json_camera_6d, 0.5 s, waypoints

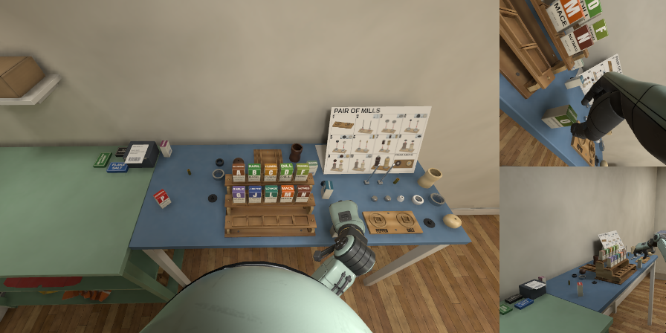R 329 192 761, 49 38 79, -8 -88 47, 31, tips 20 22 149, 19 91 150, 8 53 89, -13 49 79. Base. Head 5 50. Camera 808, 0 -64 -77
{"arm": {"position": [0.329, 0.192, 0.761], "rotation": [-0.870, 0.293, 0.396, -0.079, -0.877, 0.474], "gripper": 0.031, "thumb": [0.020, 0.022, 0.149], "index": [0.019, 0.091, 0.150], "middle": [0.008, 0.053, 0.089], "ring": [-0.013, 0.049, 0.079]}, "base": [0.000, 0.000, 0.000], "head": [0.080, 0.879]}

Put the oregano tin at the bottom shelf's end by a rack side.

{"arm": {"position": [0.328, 0.213, 0.786], "rotation": [-0.871, 0.293, 0.394, -0.079, -0.877, 0.475], "gripper": 0.015, "thumb": [0.020, 0.032, 0.149], "index": [0.020, 0.079, 0.150], "middle": [0.008, 0.053, 0.090], "ring": [-0.013, 0.049, 0.079]}, "base": [0.000, 0.000, 0.000], "head": [0.080, 0.879]}
